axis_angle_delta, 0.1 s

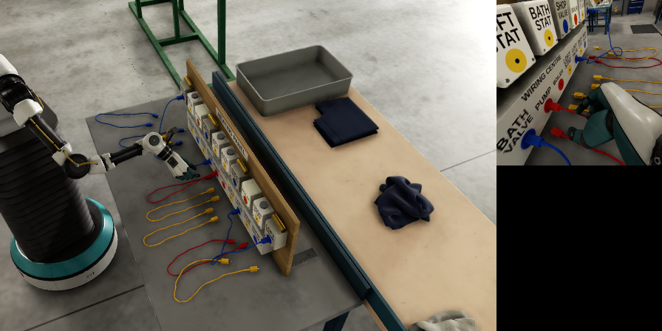R 471 -676 80, 64 -21 -74, -30 -95 0, 15, tips 15 26 124, 15 68 125, 6 43 74, -10 41 66, -21 39 59. Base. Camera -288 -1763 1506, 48 49 -72, 74 -67 4

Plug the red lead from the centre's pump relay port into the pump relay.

position: 1.3 0.7 -2.6; rotation: -0.06 -0.38 -0.92 3.7; gripper: 1.5; thumb: 0.0 0.0 0.0; index: 0.0 0.0 0.0; middle: 0.0 0.0 0.0; ring: 0.0 0.0 0.0; little: 0.0 0.0 0.0
base: 0.0 0.0 0.0
